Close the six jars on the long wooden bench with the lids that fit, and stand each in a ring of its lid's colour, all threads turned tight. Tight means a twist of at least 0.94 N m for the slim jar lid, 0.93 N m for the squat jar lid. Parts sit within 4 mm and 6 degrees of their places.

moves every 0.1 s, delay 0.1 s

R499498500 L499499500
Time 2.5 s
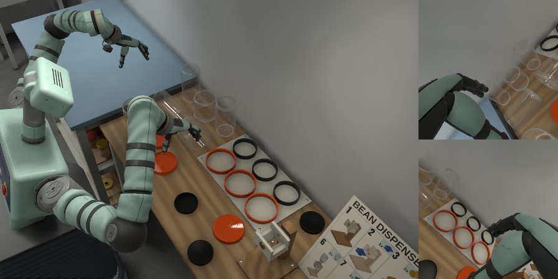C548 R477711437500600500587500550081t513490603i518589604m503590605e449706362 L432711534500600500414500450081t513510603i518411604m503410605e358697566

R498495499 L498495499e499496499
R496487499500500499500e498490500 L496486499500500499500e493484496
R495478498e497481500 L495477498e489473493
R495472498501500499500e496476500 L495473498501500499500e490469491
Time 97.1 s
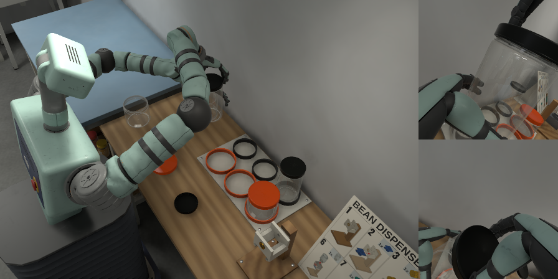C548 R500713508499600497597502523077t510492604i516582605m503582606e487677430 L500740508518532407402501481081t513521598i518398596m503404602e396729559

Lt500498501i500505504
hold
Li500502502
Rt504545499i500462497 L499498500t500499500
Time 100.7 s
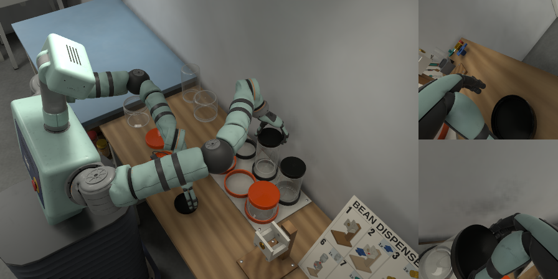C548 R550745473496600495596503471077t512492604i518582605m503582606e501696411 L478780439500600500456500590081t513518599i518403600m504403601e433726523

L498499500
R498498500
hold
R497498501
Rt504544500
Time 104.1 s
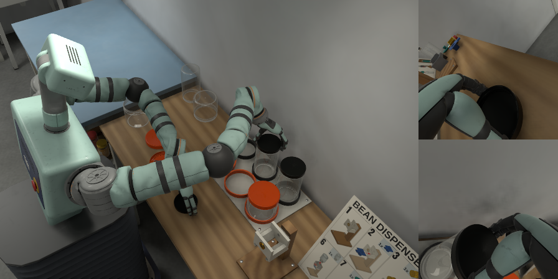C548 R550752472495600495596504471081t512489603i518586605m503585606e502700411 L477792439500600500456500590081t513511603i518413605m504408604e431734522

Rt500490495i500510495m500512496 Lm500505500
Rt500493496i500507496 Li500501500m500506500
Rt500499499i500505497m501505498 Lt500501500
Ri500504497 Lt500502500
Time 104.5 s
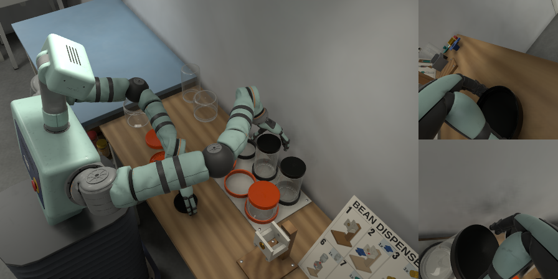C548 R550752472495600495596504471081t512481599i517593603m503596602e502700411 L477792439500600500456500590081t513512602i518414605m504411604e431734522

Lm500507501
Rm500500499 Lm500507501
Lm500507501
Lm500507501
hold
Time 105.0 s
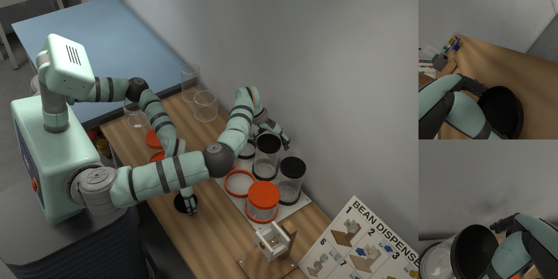C548 R550752472495600495596504471081t512482599i517593602m504597601e502700411 L477792439501600500456501590081t513514602i518414605m504415605e431734522

hold
Lm500506500
hold
Lm500506500
Lt500488504i500507502m500504501
Lt500470506i499519503m500509501
Lt501454502i499529501m500516500
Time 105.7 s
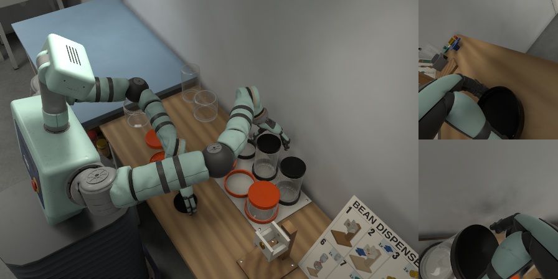C548 R550752472495600495596504471081t512482599i517593602m504597601e502700411 L477792439501600500456500590081t513513602i518415605m504418604e431734522

Lt502451500i499531500m500519499
R499494500 L499498500t502450500i499532499m500520499
R499485500 L499492500t503451499m500520498
R498478499504495499500 L499485501497498499500
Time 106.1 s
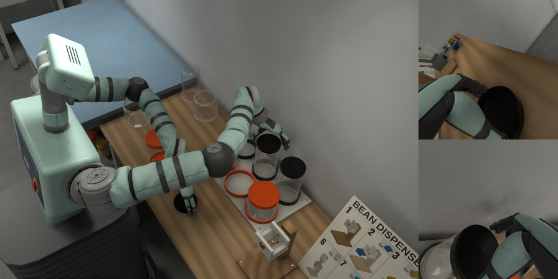C548 R550751472495600495596504471081t512482599i517593602m504597601e502700411 L477791439500600500456500590079t512510603i518418606m503419605e431733522

R495473499511485498500 L498479501494494498500
R491475499515476497500 L497478504491489497500
R485483499517472495500 L497479509488486497500
R479489500517471493500 L497479515486485496500
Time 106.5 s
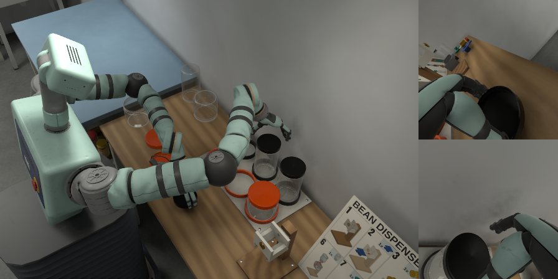C548 R548742473497600507600504492081t512482599i517594602m504597601e503697399 L477784440503600492448508585079t513510603i518419606m503419605e429732527

R474491502515470491500 L496476522485485496500
R471493503514470489500 L496473527485486496500
R467493503514470487500 L496471528485487497500
R466494503514470486500 L496472528485488497500
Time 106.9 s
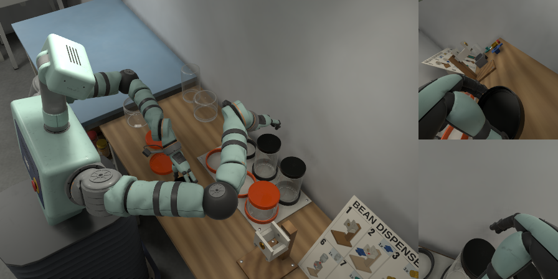C548 R538738474502595530593487535081t512482599i517594602m504597601e502701378 L477773448513595473432529568079t513510603i518419606m503419605e418738539

R466495503514470485500 L495472528486489497500
R467496503514471484500 L496473529486490498500
R468496503514472484500 L496473530485491497500
R468497503515473483500 L496474531484491497500
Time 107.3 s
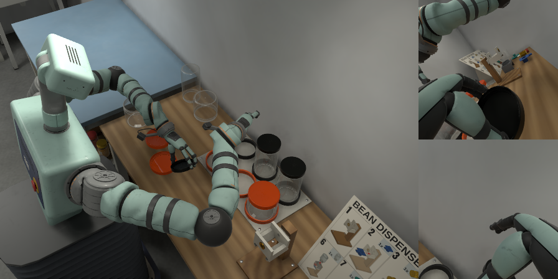C548 R524735476506586551563458565081t512482599i517594602m504597601e498707364 L476761460523587456424544547079t513510603i518419606m503419605e404742549

R468497503515473482500 L496475532483491497500
R469497503515474482500 L496476532483492497500
R469497504517474482500 L495478533482492496500
R468497504518474482500 L496479534481492496500
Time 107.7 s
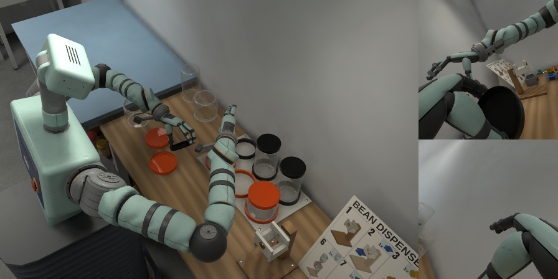C548 R511733478503571570520431570081t512482599i517594602m504597601e496713358 L474750473533572439421556524079t513510603i518419606m503419605e390745556

R468497503518475483500 L496480534481493496500
R470497504519475484500 L496482533480494496500
R472498504520476484500 L496483532480494496500
R475499504521477486500 L497485530480495496500
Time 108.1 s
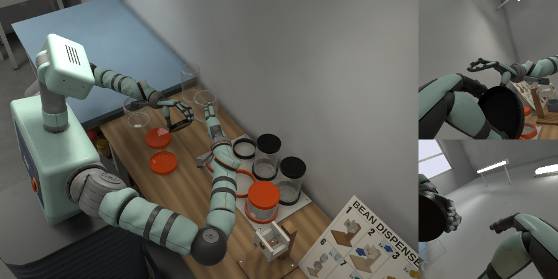C548 R497732480489550586476415547081t512482599i517594602m504597601e497720361 L473741488544550426423564498079t513510603i518419606m503419605e376746560

R478499505522477488500 L498487526480496495500
R482499505521478490500 L499489521479496494500t501452499m502519498
R487499505520480492500 L499492516478497494500
R490500506519482494500 L500495508479498495500
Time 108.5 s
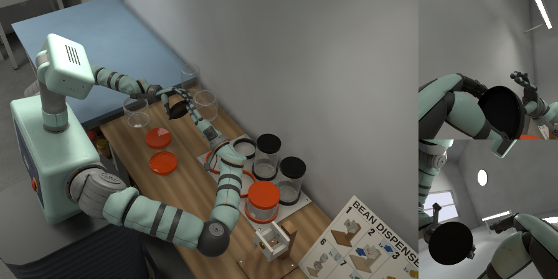C548 R487731482466525591450414506081t512482599i517594602m504597601e499731372 L472734499552523417429565473079t513510603i518419606m503419605e368745561

R492500508517484496500 L502497500482499495500
R492500510512489498500 L503498494487499496500
R492499511505495500500 L504499491494500498500
R493499508 L503498492499500499500
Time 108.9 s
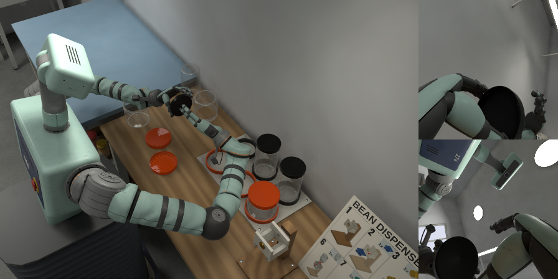C548 R483731486447506585447420472081t512482599i517594602m504597601e500738388 L474732501554496416434560455079t512510603i519419606m504419605e369754556

R496498503500500500500 Lt503452500i497531499
R498498500
hold
L499499499
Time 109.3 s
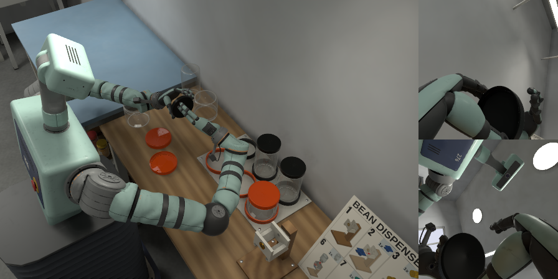C548 R481731488446505584448420471081t512482599i517594602m504597601e499739390 L475732499554495416434560454079t512510603i518419606m504419605e371756554

hold
hold
R500499498 L499499498
hold
hold
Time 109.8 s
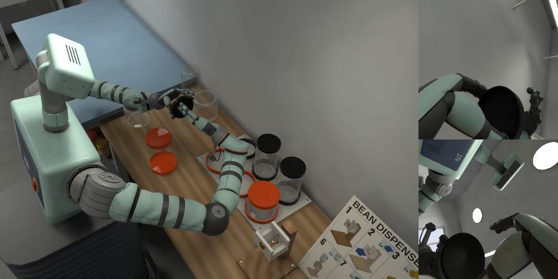C548 R482731488446505584448420471081t512482599i517594602m504597601e499739390 L475732499554495416434560454079t512510603i517419606m504419605e371756554

hold
R495499504499500499500
R491500509498500499500
R487501514498501499500
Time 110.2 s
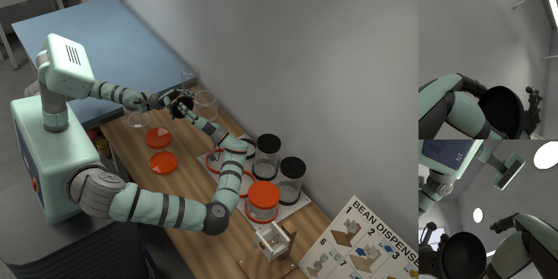C548 R481731489446506584447420472081t512482599i517594602m504597601e499739391 L475733498554495416434560454079t512510603i517419606m504419605e371757554

R485502518499501499500
R487501515
R492499510
R496499504
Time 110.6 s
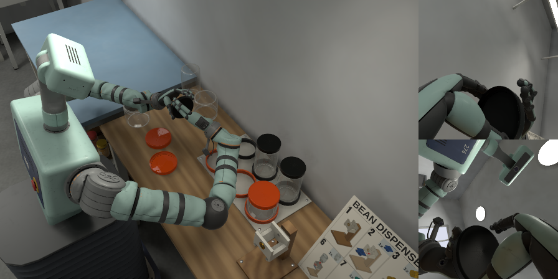C548 R475733496447508584446420474081t512482599i517594602m504597601e499740396 L475733499554495416434560454079t512510603i517419606m504419605e371757554

hold
R499498499
hold
Rt500503502i501496502m500498502
Rt500505503i501491503m500496503
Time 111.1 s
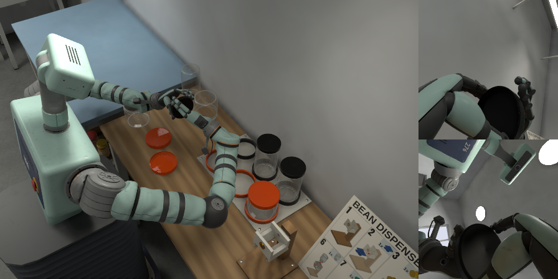C548 R475733497447508584446420474081t512482599i517594602m504597601e499740397 L475733498554495416434560454079t512510603i517419606m504419605e371757554

Rm500495503
Rt501506503i500499501m500494503
Rt501506502i500503499m500494502
Rt500506502m500495501
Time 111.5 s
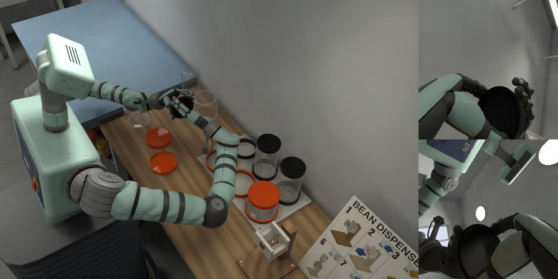C548 R475732497447508584446420474081t512487602i518587605m504592604e499740397 L475733498554495416434560454079t512510603i517419606m504419605e371757554

Rt500499500i500502499m500495500
Rt500499500m500495500
Rm500495500
Ri500501500m500499500
Rt500518504i499491503m500495501
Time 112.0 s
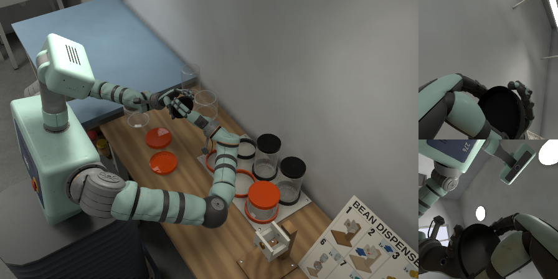C548 R475732497447508584446420474081t513488603i518590603m504585605e499740397 L475733498554495416434560454079t513510603i517419606m504419605e371757554

Rt501536504i499479504m500489501
Rt502549499i499470503m500483500
Rm500482499
Rt501550497i499470503m500478498
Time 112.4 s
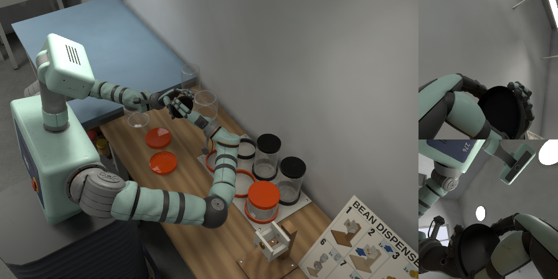C548 R475733497447508584446420474079t513493604i518586605m503584606e499740397 L474732499554495416435560454079t513510603i517419606m504419605e371756554

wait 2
Lt501464503i499523500m500514499
Lt500488503i500508501m500505500
Lt500501500i500499500m500499500
Li500499500
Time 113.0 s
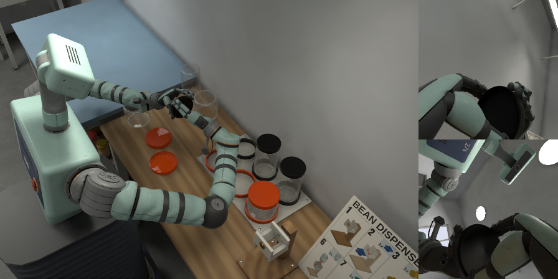C548 R475733497447508584446420474080t513493604i517586605m503584606e499740397 L474732499554495416434560454081t513512603i518418606m503419605e371756554

Lt500501499i500499500m500498500
Lt500502499i500499500m500498500
Lt500505497i499494498m500493500
Rt499550497m501478498 Lt499509495i499487494m500486496
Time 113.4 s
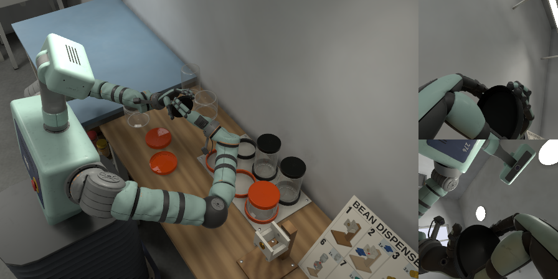C548 R475733497447508584446420474079t513493604i517586605m503584606e499740397 L475733498554495416434560454081t513514602i518415605m503416605e371756554

Lt499505497i500487494
Lt500501499i500493496
L499498500t502498501
L495498506i500501500
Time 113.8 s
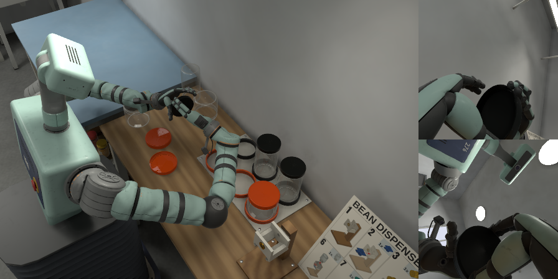C548 R475732497447508584446420474079t510493604i518586605m503584606e499740397 L475733498554495416434560454081t513520598i517403600m503403601e371757554

L490499513502500500500
Rt504550497 L488498518513500503500t499500500
L488495519524500506500t498500500
L492492519531499507500
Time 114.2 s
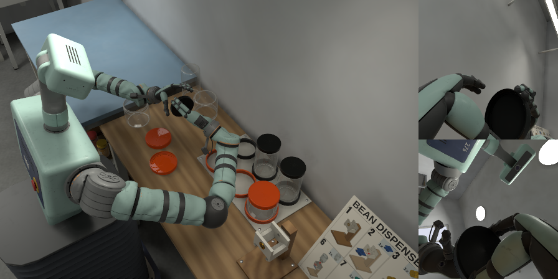C548 R475732497447508584446420474079t511493604i518586605m503584606e499740397 L471733505554508416433564463081t514518599i517403600m503403601e366748560

L497492519533498507500
L500490520532498507500
L501489521531498507500
L501490520527497506500
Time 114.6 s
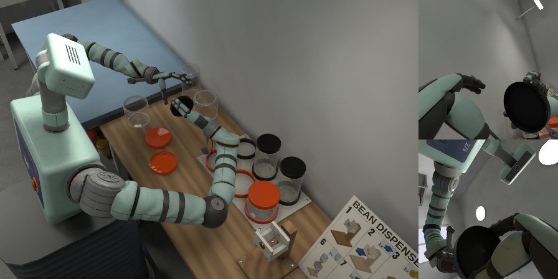C548 R475733497447508584446420474079t511493604i518586605m503584606e499740397 L470731515553552432426567493081t513518599i517403600m503403601e362719568

L501491519524497504500
L502493517523497504500
L502496517522496505500
L503500519525495505500
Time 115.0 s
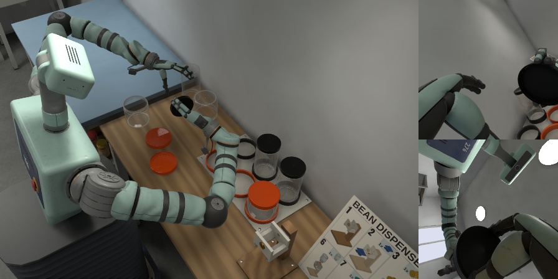C548 R475733497447508584446420474079t511493604i518586605m503584606e499740397 L471729525551575458421560513081t513518599i517404600m503403601e362694566

L503505521528495505500
L504511524531494506500
Rt504549497 L504518526533492506500
L504526526534491505500
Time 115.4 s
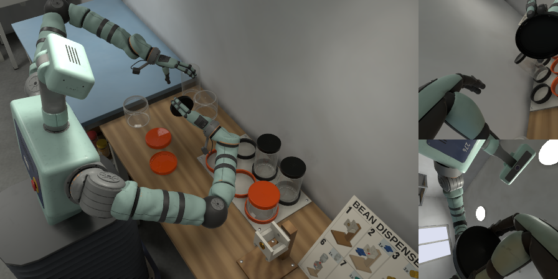C548 R475732497447508584446420474079t511493604i518586605m503584606e499740397 L472734537546589499415545528081t513518599i517403600m503403601e366678561

L504534526533491505500
L504536525532491505500
L504535522530490505500
L503532518529490504500
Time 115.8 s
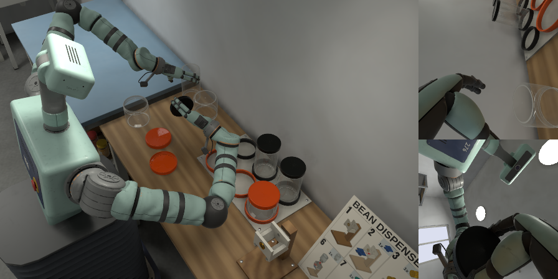C548 R475733497447508584446420474079t513493604i518586605m503584606e499740397 L474748550537580547408523533081t513518599i517404600m503403601e376678560

L502528515528490503500
L502523512527490502500
L502519509525490502500e542520489
L502514508523490502500e538518488
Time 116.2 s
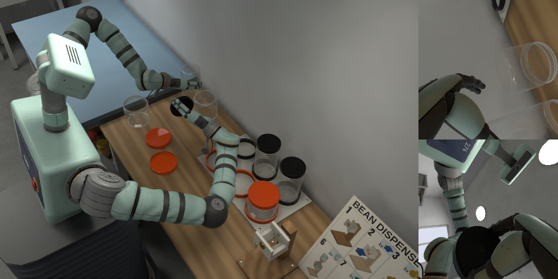C548 R475733497447508584446420474079t513493604i518586605m503584606e499740397 L475759559524555580403507525081t513518599i517404600m503403601e392684558

L502509508520491502500
L501508509512494501500e514520498
L501506510e500518505
L499503507501500500500e496510505
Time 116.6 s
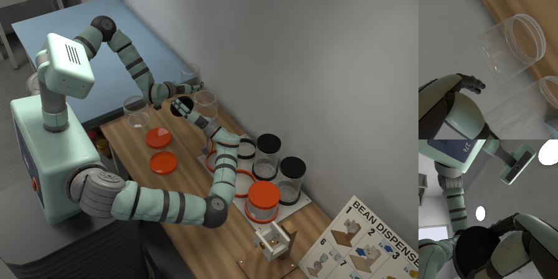C548 R475732497447508584446420474079t513493604i518586605m503584606e499740397 L476762564514535593401500515081t513518599i517403600m503403601e403692555

hold
L499498499
hold
Rt501549497i499471502m502477498 L500499500
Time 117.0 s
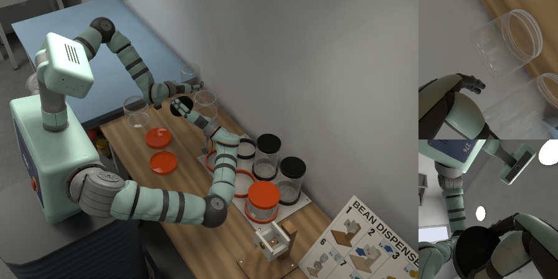C548 R475732497447508584446420474079t513493604i518586605m503584606e498740397 L476763565514534593401500515081t513518599i517403600m503403601e402694556

L500501504
L500503510
L502505519
L503508525500499500500
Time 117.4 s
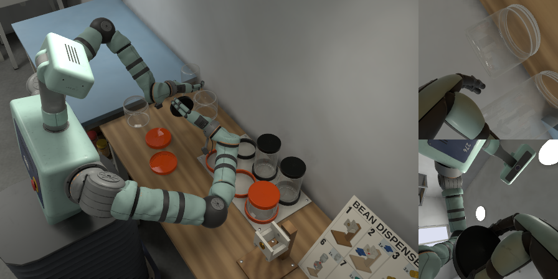C548 R475733497447508584446420474079t513493604i518585605m504584606e498740397 L477764569514534593401500515081t513518599i517403600m503403601e402695557

L503509526
L503507524
L501504517e496509504
L500502510e496510504
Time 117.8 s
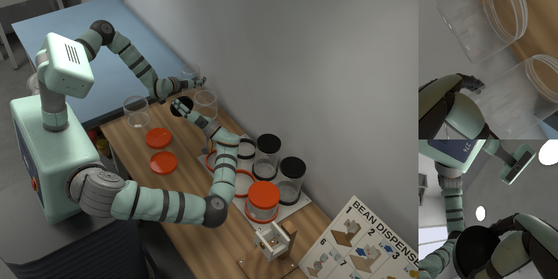C548 R475733497447508584446420474079t512493604i518586605m504584606e499740397 L478769580513534593401500514081t513518599i517403600m503403601e400698558

hold
hold
hold
hold
hold
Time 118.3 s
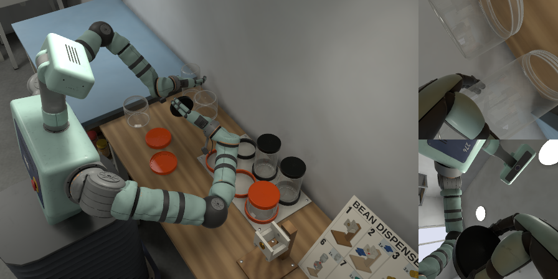C548 R475732497447508584446420474079t512493604i518586605m504584606e499740397 L479769581513534593401500514081t513518599i517403600m503403601e399700559

Lt500495503i500504503m500506503
hold
Lt500493503i500506503m500505503
Lt500492503i500508503m500505502
Lt500497501i500502501m500505501
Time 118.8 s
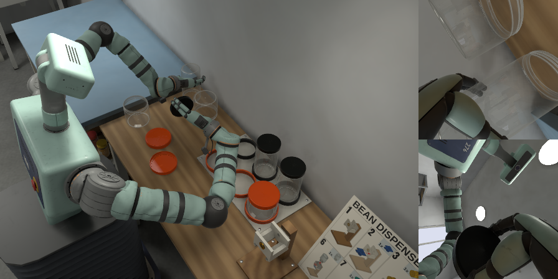C548 R475733497447508584446420474079t512493604i518586605m504584606e499740397 L479769581513534593401500514081t512513602i517408603m503408604e399700559

Lm500505501
Lm500505500
Rt503549497i498472502m500477498 Lm500505500
Lt500499500m500505500
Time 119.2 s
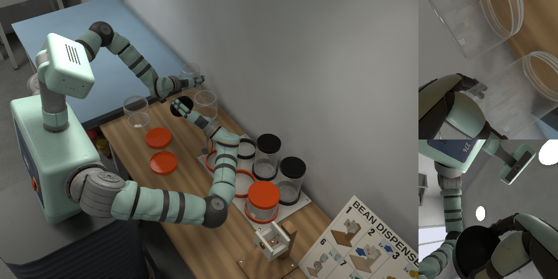C548 R475733497447508584446420474079t512493604i518586605m504584606e499740397 L479769581513534593401500514081t512512602i517408603m503415605e399700559

Lm500505500
Lm500505500
Lt500492502i500506502m500502500
Lt500474504i500517504m500507500
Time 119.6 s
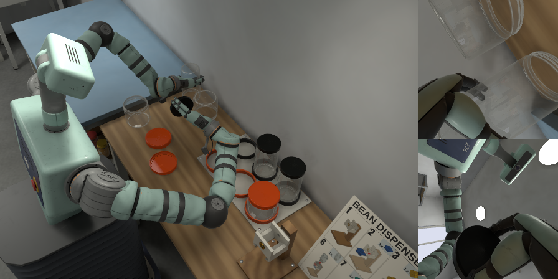C548 R475733497447508584446420474079t513493604i518586605m503584606e499740397 L479769582513534593401500514081t513512602i517409603m503419605e399700559

Lt501457501i500528504m500514499
R498499499501500497500 L499495500t502454499i499529503m500517499
R496500499503500493500 L499489500t503451496i499533501m501524497
R493500499506500486500t501548497 L497483502497498501500
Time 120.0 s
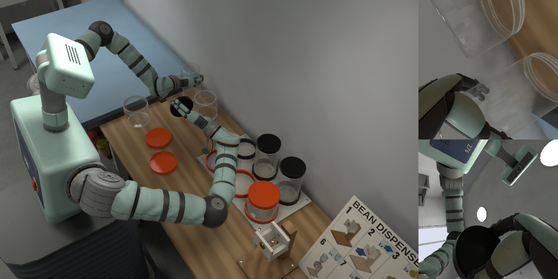C548 R475733497447509584444422473079t513493604i518586605m503584606e499740397 L479768582513534593401500514074t513504604i518415605m503419605e399700559

R490499498510499478500 L493481507492493503500m501524496
R490498497513499472500 L490485510487488505500
R492496498514498470500 L487493507483486505500
R495493498515497470500 L487497501480486505500
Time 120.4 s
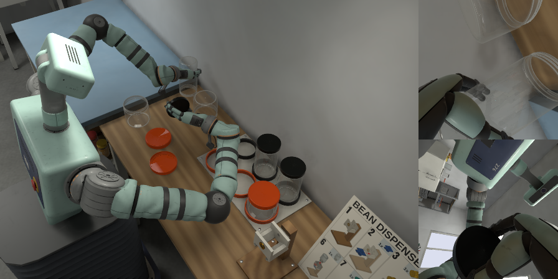C548 R471733496450513586421452461079t513493604i518586605m503584606e500735398 L475763585500548588400496502072t513503605i518417605m503420605e396693559

R497491498516497469500 L487497495480486504500e500486496
R499489499516496470500 L487496488480487503500e499486497
R501486499516495470500 L487494482479488503500e496487497
R503486499516494470500 L488492478478489502500e494488498
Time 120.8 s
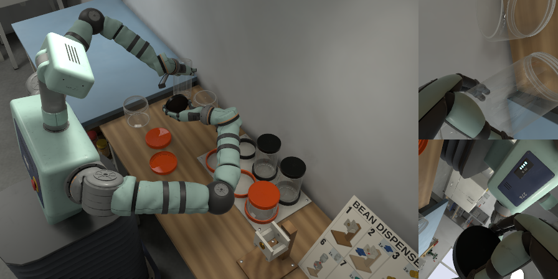C548 R471729496451514586413502451079t513493604i518586605m503584606e503725399 L469763581481572567402488484072t513503605i518418605m503420605e393686558

R505487499515493470500 L489490474477489501500e495489498
R507488499515493471500 L490490470477489500500
R507488499516492471500 L491488467476489499500
R508490500515492470500t500548497m501476498 L493489465475490498500t501454495
